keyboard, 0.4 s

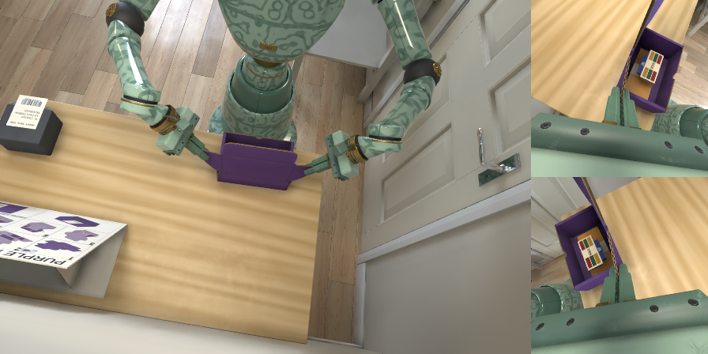R -57 798 385, 64 74 -23, -36 2 -93, 2. L 216 797 357, -66 74 -9, -14 0 99, 2. Base. Camera 948, 12 92 38, 99 -13 0

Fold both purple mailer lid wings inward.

R> d12 r1 w17 e26 j1 x2 L> a8 r1 w19 q26 x2
